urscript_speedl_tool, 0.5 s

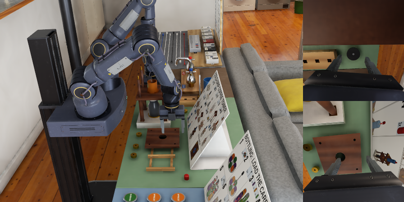R 37 872 1369, 0 100 0, 100 0 -8, 80. L -54 871 1726, -1 100 0, -98 -1 20, 72. Base. Camera 933, -3 46 89, 100 7 0

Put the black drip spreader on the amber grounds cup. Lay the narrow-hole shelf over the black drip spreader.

speedl(in_tool([0.000, -0.001, 0.000, 0.00, 0.00, 0.00]), a=5) # right
rq_move(70) # right
speedl(in_tool([0.001, 0.000, 0.010, 0.00, -0.01, 0.01]), a=5) # left
rq_move(88) # left
set_base([0.000, 0.000, 0.000])
